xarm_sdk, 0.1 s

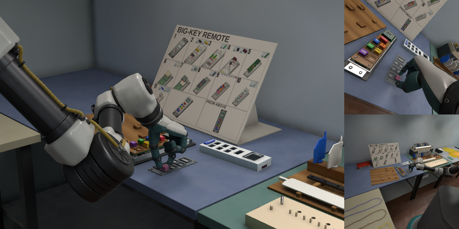R 424 -482 29, -1 2 -100, 71 -71 -2, 8, tips 15 30 125, 15 63 126, 6 44 72, -10 40 65, -22 39 58. Base. Camera -866 -582 582, 95 6 -32, 6 -100 -1
arm.set_servo_cartesian([424.1, -482.4, 29.2, -178.8, -0.1, 44.9])
arm.set_gripper_position(75)
arm.move_thumb(15.2, 29.8, 124.6)
arm.move_index(15.2, 62.7, 125.7)
arm.move_middle(6.4, 43.9, 72.1)
arm.move_ring(-9.7, 40.4, 64.5)
arm.move_little(-21.6, 39.3, 58.2)
base.move(0.0, 0.0, 0.0)

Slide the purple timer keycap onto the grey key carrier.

arm.set_servo_cartesian([428.7, -478.9, 45.6, -178.8, -0.2, 44.9])
arm.set_gripper_position(55)
arm.move_thumb(15.2, 31.8, 123.6)
arm.move_index(15.2, 60.7, 124.7)
arm.move_middle(6.4, 43.9, 73.4)
arm.move_ring(-9.7, 40.4, 65.8)
arm.move_little(-21.5, 39.3, 59.2)
base.move(0.0, -0.1, 0.0)
